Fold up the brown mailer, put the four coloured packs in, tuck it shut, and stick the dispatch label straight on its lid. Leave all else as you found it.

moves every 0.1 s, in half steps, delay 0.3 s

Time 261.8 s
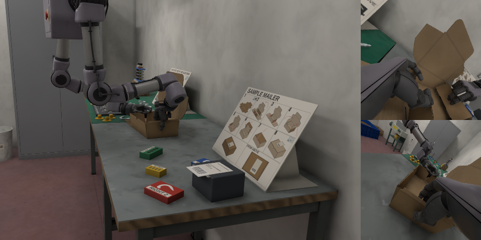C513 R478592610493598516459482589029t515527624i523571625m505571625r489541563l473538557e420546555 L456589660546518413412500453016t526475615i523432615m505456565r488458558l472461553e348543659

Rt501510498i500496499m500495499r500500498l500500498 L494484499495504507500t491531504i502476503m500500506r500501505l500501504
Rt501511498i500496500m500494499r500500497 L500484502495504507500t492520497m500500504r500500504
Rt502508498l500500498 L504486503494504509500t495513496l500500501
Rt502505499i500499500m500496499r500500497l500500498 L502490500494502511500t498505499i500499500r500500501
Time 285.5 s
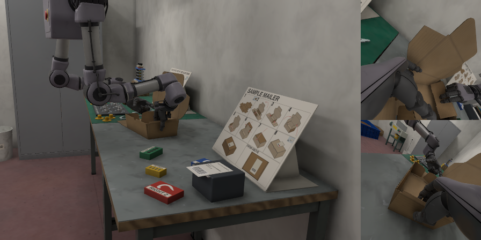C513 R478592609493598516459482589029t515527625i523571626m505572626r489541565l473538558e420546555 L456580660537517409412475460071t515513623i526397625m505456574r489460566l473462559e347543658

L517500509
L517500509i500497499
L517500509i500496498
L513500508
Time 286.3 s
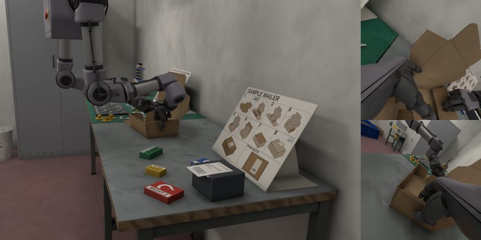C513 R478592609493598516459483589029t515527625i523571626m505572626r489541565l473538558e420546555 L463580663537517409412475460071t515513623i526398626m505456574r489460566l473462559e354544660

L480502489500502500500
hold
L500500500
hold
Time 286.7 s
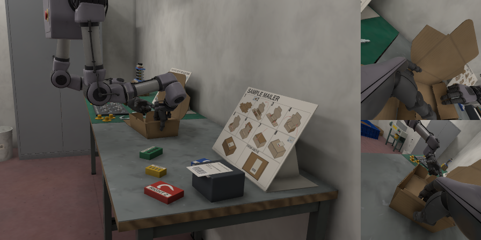C513 R478592609493598516459482589029t515527625i523571626m505572626r489541565l473538558e420546555 L457581660537517409412475460071t515513623i526397625m505456574r489460566l473462559e348544658

hold
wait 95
L496508499500496500500
L494516499500494498500
L492516497
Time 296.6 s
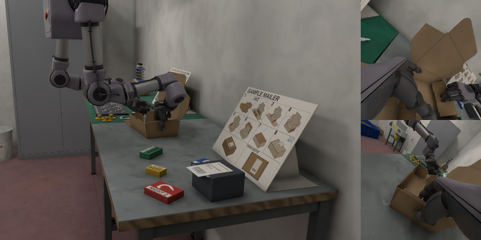C513 R478592609493598516459483589029t515527625i523571626m505572626r489541565l473538558e420546555 L456582660536517408412475461070t515513623i525399626m505456574r489460566l473462559e347543658

L494512497500498500500
L492510497
L491508494
L489508494
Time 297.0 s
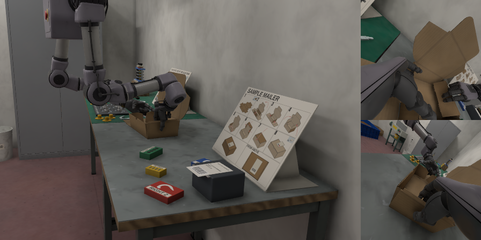C513 R478592609493598516459483589029t515527625i523571626m505572626r489541565l473538558e420546555 L455584660539517409412476458070t515513623i525399626m505456574r489460566l473462559e347543657

L489508494i500495498
L488508496i500494498
L490508496498500500500i501493497
L494510499501500496500i501493497m500501500
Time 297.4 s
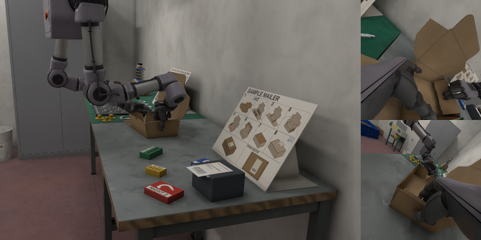C513 R478592609493598516459483589029t515527625i523571626m505572626r489541565l473538558e420546555 L453586658539517410413476458070t515513623i525399626m505456574r489460566l473462559e345543657

L496512499504498490500i501492497
L498512502506498489500
L498512502506500491500i501491497
L500512502506500491500
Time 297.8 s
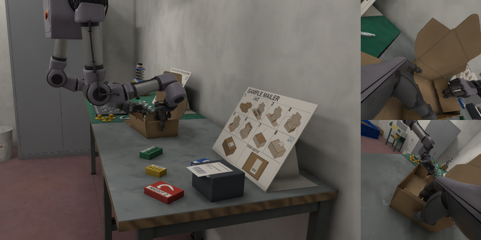C513 R478592609493598516459483589029t515527625i523571626m505572626r489541565l473538558e420546555 L452587658539517410412479458070t515513623i525399626m505457575r489460566l473462559e344543657

L500514502504500490500t498499500i501490496
L500514502503498494500t496500500
Lt493500500i501490496
Lt491499500i501489496m500499500
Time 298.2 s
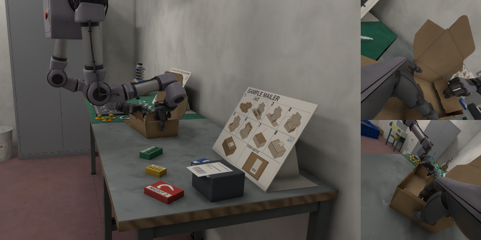C513 R478592609493598516459483589029t515527625i523571626m505572626r489541565l473538558e420546555 L452588658541517410410490457070t520512623i526398625m505457574r489460566l473462559e345543658

Lt490499500i501489496
L498510502498500502500t488499500
L498498500t487499499
L500488502t487499499
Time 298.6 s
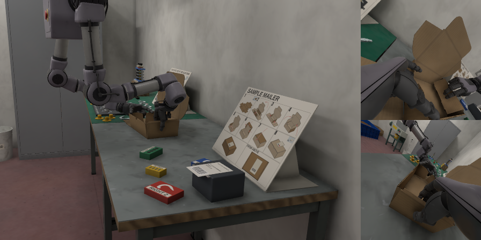C513 R478592609493598516459483589029t515527625i523571626m505571626r489541565l473538558e420546555 L452588658542517411410492456072t521513623i526396625m505457574r489460566l473462559e345543658

L507484505t488500499
L518484511t491500499i500503501
L526492512500500502500i499507503
L528498513t503500501i499507503
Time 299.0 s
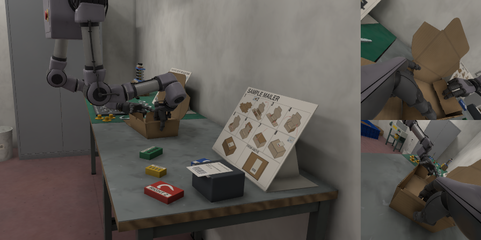C513 R478592609493598516459483589029t515527625i523571626m505572626r489541565l473538558e420546555 L452586658542517411410491456075t513512623i527387621m505456574r489460566l473462559e344543658

L517506507t507500501
L506512503t507500501
L498518500
L500518500t502500500
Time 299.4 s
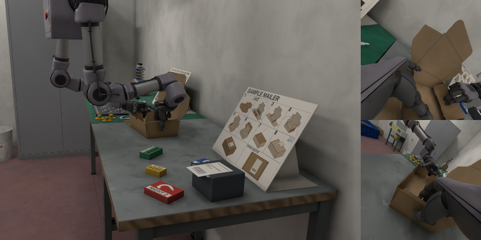C513 R478592609493598516459483589029t515527625i523571626m505572626r489541565l473538558e420546555 L457585661542517411411490457072t509512623i526394624m505456574r489460566l473462559e348543659

L500518500
L498520500500500502500
Lt497499500
Rt500501499 L494518499t495498500
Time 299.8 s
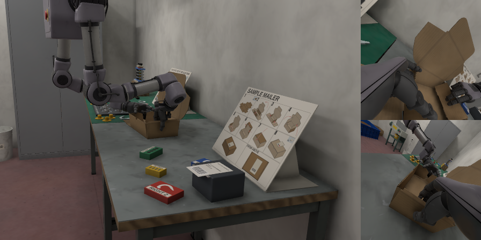C513 R478592609493598516459483589029t515527625i523571626m505571626r489541565l473538558e420546555 L458587661542517411410491457072t517513623i526396625m505456574r489460566l473462559e350544659

hold
Lt494498500i500498499
Lt493498500
Lt492498500
Li500495498
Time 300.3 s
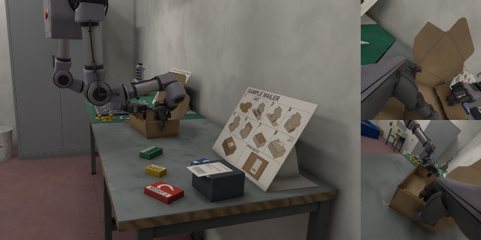C513 R478592609493598516459483589029t515527624i523571626m505571626r489541564l473538558e420546555 L458588661542517411410492457072t519513623i526396625m505456574r489460566l473462559e351544660

Lt491499500i501493498
Lt491499499i501492497
Lt490499499i501492497
Lt490498499
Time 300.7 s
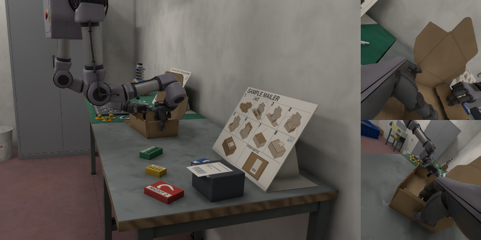C513 R478592609493598516459483589029t515527624i523571626m505571626r489541564l473538558e419546555 L458588661542517411410492457069t519512623i525400626m505456574r489460566l473462559e351544660

Lt490497500i501493498m500501500
Lt490496500i501493497
hold
Lt490498499
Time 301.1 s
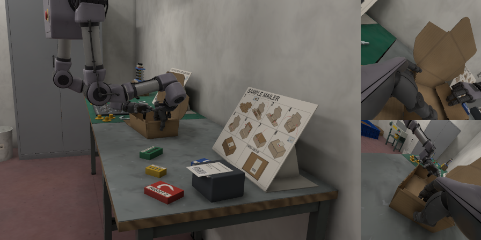C513 R478592609493598516459483589029t515527624i523571626m505571626r489541564l473538558e419546555 L458588661542517411410491457069t518511623i526397625m505456574r489460566l473462559e351544660

Lt490499499
Lt490499500
hold
hold
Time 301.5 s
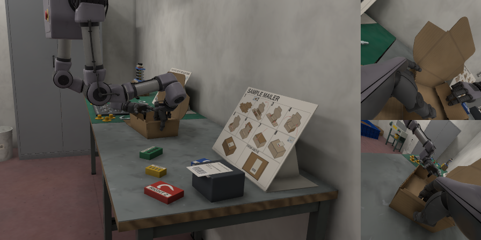C513 R478592609493598516459483589029t515527624i523571626m505571626r489541564l473538558e419546555 L458588661541517410410491457066t517507623i526394624m505457574r489460566l473462559e351544660

Lt490500498i500497499
Lm500499501
hold
Li500498499
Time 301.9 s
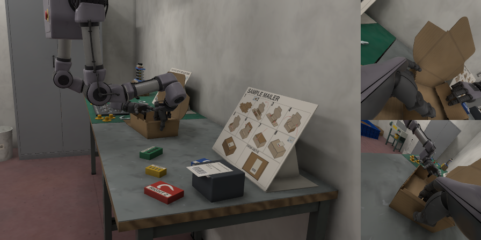C513 R478592609493598516459483589029t515527624i523571626m505571626r489541564l473538558e419546555 L458588661541517410410491457066t516506624i526394624m505457574r489460566l473462559e351544660

Li500499500
Lt491501499i500501500
Li500502500
Li500503500
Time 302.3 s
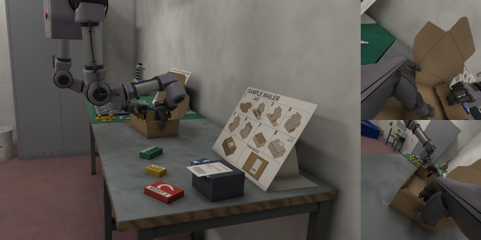C513 R478592609493598516459483589029t515527624i523571626m505571626r489541564l473538558e419546555 L459588661541517410410491457065t515505624i526394624m505456574r489460566l473462559e351544660

Li500502501
Li500503501
Lt492501499i500504501
Li500505501m500501500
Li500504501
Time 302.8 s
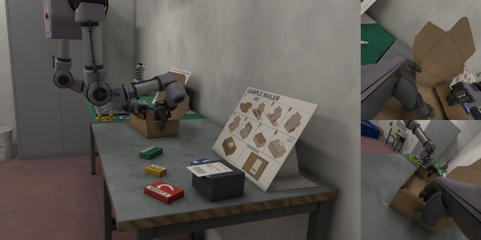C513 R478592609493598516459483589029t515527624i523571626m505571626r489541564l473538558e419546555 L459588661541517410410491457064t515506624i526398625m505456574r489460566l473462559e351544660

Rt500501500 Li500503501
Li500503501
hold
hold
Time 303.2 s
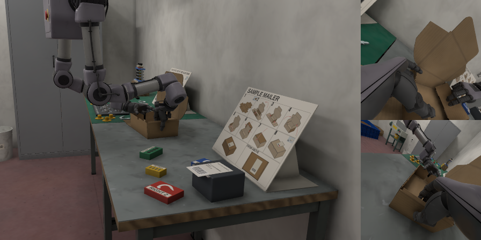C513 R478592609493598516459483589029t515527624i523571626m505571626r489541564l473538558e420546555 L459588661541517411410491457061t515506624i525403626m505457575r489460566l473462559e351544660

Lt492501499
hold
Li500499500
Li500498500
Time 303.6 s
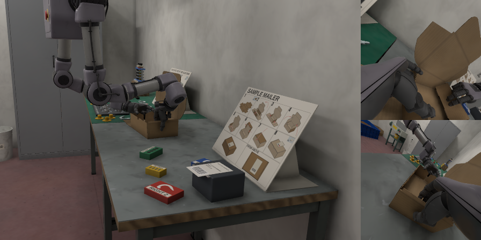C513 R478592610493598516459483589029t515527624i523571626m505571626r489541565l473538558e420546555 L459588661541517411410490457059t515506624i525406627m505457575r489460566l473462559e351544660

Lt493501499
Li500498499
Li500498499
Li500497499
Lm500499500
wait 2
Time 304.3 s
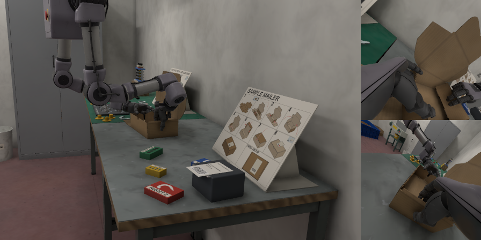C513 R478592610493598516459483589029t515526624i523571626m505571626r489541565l473538558e420546555 L459588661541517411410490457060t516506624i525405627m505457575r489460566l473462559e351544660

hold
hold
hold
Li500499500
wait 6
